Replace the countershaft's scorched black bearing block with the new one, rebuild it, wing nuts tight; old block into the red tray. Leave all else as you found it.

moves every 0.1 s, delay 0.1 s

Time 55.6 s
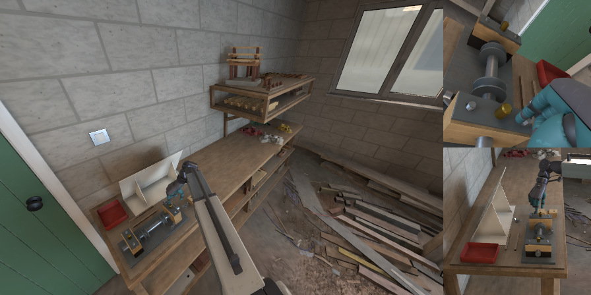C532 R427692407500600500408500461028t515516622i515583623m506536587r491531578l481532570e461639399

R470500504i499497500
R474499486
R486500474i499503500
R504500472i499506500
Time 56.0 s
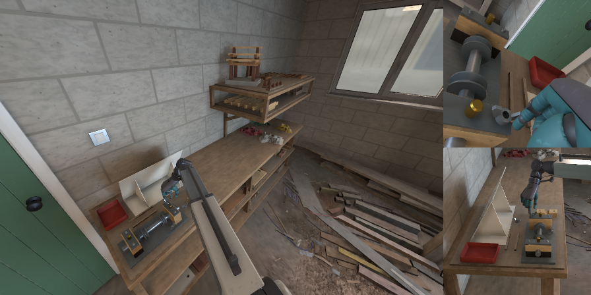C532 R418692409500600500408500461023t515516622i516572623m506536587r491531578l481532570e452639401

R520501477i500506500
R529500493i500504500
R528500510i501500500
R516500524
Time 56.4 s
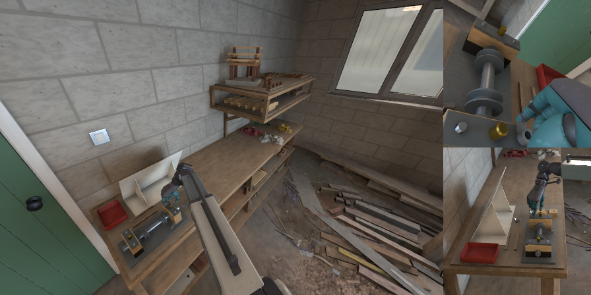C532 R423691401500600500408500461028t515516622i514582623m506537587r491531578l481532570e458638393

R500500530i501495500
R483500524i500494500
R471500512i499494500
R472499494
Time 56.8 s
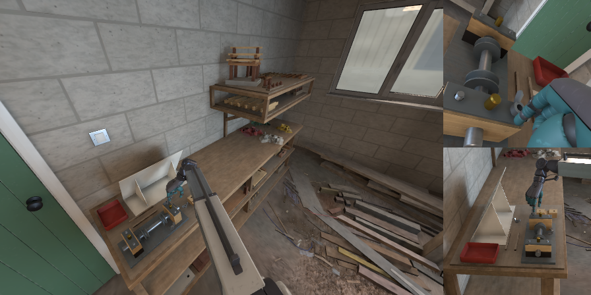C532 R424691411500600499408500461026t515516622i516578623m506536587r491531578l481532570e458639403

R480500478i498502500
R497500473
R514501476i499507501
R518501484i500505501
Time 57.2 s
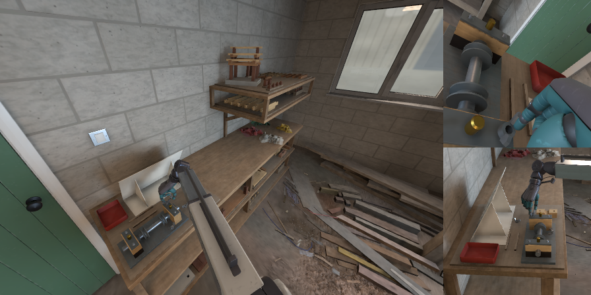C532 R417691405500600500408500461024t515516622i514575623m506536587r491531578l481532570e452638397

R510500493
Ri501500500
Ri501499500
hold
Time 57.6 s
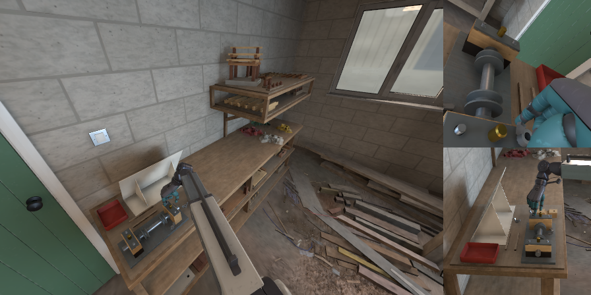C532 R421691401500600500408500461027t515516622i515580623m506536587r491531578l481532570e456638393

hold
hold
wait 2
R494501500t501501500
R488501500500501500500t501505500i500496500
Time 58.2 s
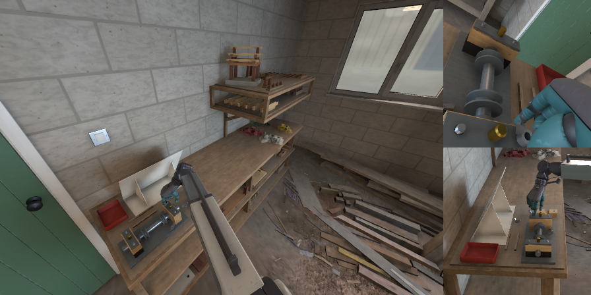C532 R421691401500600500408500461026t515516622i515579623m506536587r491531578l481532570e456638393

R483502504t500508500i500493500
R483503508t500510500i500490500
R489502508t500508500i500490500
R497501504500500501500t500509500i501490499
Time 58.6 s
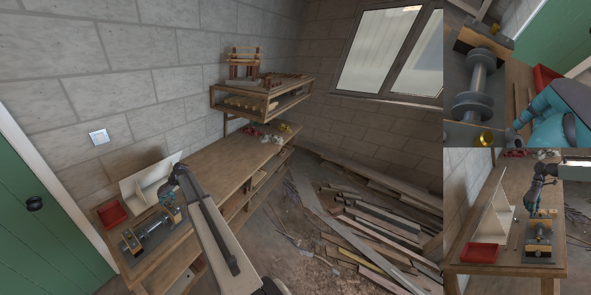C532 R415692402500600500408500462016t515523622i515572623m506536587r491531578l481532570e450639395

R500500501t500509500i501490499
Rt500510500i500496500
Rt500500499i499503500
Rt500504498i500498500m500499499r500500499l501500500
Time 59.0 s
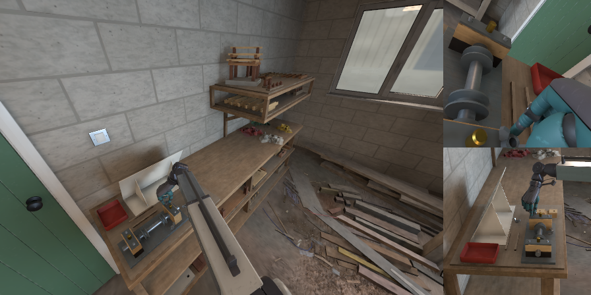C532 R414692403500600500408500462003t515532623i516563622m506536587r491531578l481532570e450639395

Rt501508496i501492498m500498496r501499496l501499497
R500499501t501511496i502489498l502499496
R501492503m500498496r500499496
R502486508t501511496m500498496r500499496l502500496
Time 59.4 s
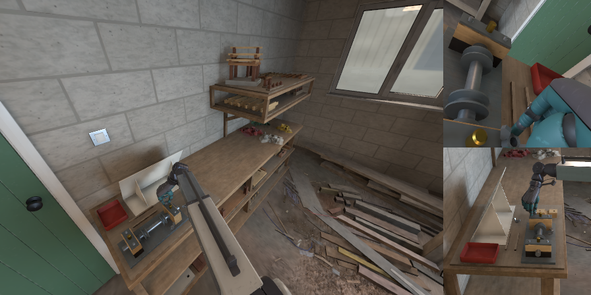C532 R414692403500600500408500462001t515533622i516563622m506535584r492531576l482531567e450639395

R506492520500501500500t501511497m500498496r500499496l501500496
R510505531500502500500t500507498i500495499m501499496r500499496l501499496
R511521535500503500500t500506499i500497499m501499496r500499496l501500497
R509531532500503500500r500499496l500500498
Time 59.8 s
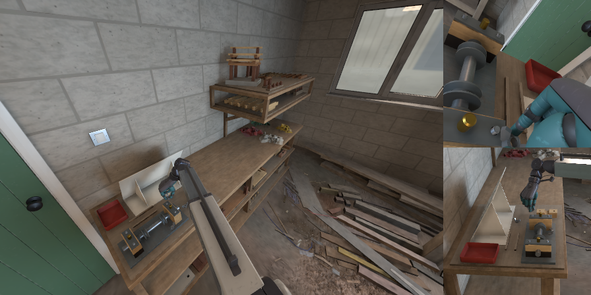C532 R417690410500600500407499463000t515533622i516562622m506533579r492530572l483531562e452637402

R508538528500503500500t501507498i501494499m500500497
R507539523500503500500t501507498i501492499r500500497
R506535518t501508497i501490498m500500497r500500497l501500499
R504528512t501509497i501489498m500500497r500500496l501500498
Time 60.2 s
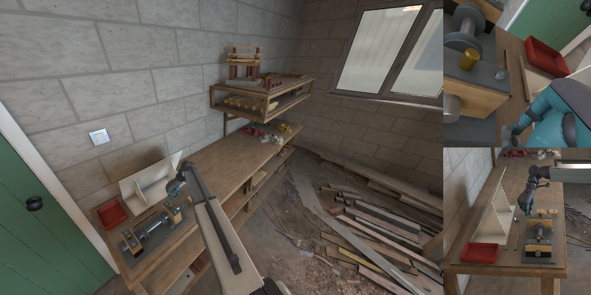C532 R420705422499600499406499467000t515534622i516564623m507533575r492529568l483531560e455650413

R502522506t501511496i501489497m500500497
R500517502t502512496i502489497m500500497r500500496l500500499
R500511500t501508497i501493498
R500507500t501505499i500496500m499500500r499501498l501500501
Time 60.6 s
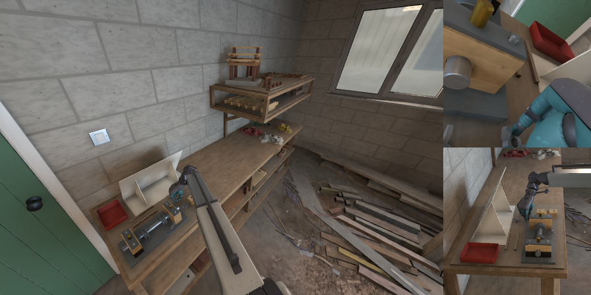C532 R421715425499600499405499468000t515534622i516563622m507533572r492529565l483531558e456659416

R500504500m500500503r499501501l501500503
Rr499501502l501500504
Ri501493499m500501503
R500501500500501500500t501507498i501493499
